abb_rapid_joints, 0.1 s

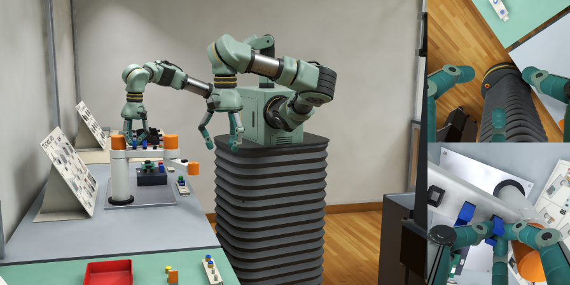R joints 113 9 -105 74 -100 101 -130, 558 -15 222, 7 0 -100, 94 -34 7, 2, tips 0 -12 143, 5 6 143, -6 6 142. L joints 145 67 -128 83 -122 134 -54, 417 520 298, 0 0 -100, 96 -27 0, 62, tips 0 38 146, 34 -19 147, -34 -19 147. Torso joints 334. Base. Camera 875 1616 522, -36 -92 -18, -93 36 -1
T_ROB_R: MoveAbsJ [113.3,9.3,-105.0,73.9,-100.0,101.5,-130.3], vmax, fine, tool0;
T_ROB_R: g_MoveTo 2.5;
T_ROB_R: Set_thumb [0.0,-11.7,143.3];
T_ROB_R: Set_index [5.5,5.8,142.6];
T_ROB_R: Set_middle [-5.6,5.7,142.2];
T_ROB_L: MoveAbsJ [145.2,66.9,-128.3,83.1,-122.3,134.2,-53.8], vmax, fine, tool0;
T_ROB_L: g_MoveTo 61.8;
T_ROB_L: Set_thumb [0.0,38.5,146.2];
T_ROB_L: Set_index [34.3,-19.5,146.8];
T_ROB_L: Set_middle [-33.7,-19.3,146.6];
Set_torso [334.3];
Set_base [0.0,0.0,0.0];

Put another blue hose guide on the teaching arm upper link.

T_ROB_R: MoveAbsJ [113.6,9.2,-105.3,73.6,-99.9,101.9,-130.7], vmax, fine, tool0;
T_ROB_R: g_MoveTo 0.0;
T_ROB_R: Set_thumb [0.0,-5.2,140.6];
T_ROB_R: Set_index [-1.7,-1.4,137.5];
T_ROB_R: Set_middle [1.5,-0.9,137.9];
T_ROB_L: MoveAbsJ [145.3,66.8,-128.3,83.1,-122.3,134.3,-53.9], vmax, fine, tool0;
T_ROB_L: g_MoveTo 61.4;
T_ROB_L: Set_thumb [0.0,38.4,146.1];
T_ROB_L: Set_index [34.6,-19.5,146.1];
T_ROB_L: Set_middle [-33.7,-18.8,146.5];
Set_base [0.1,0.0,0.0];
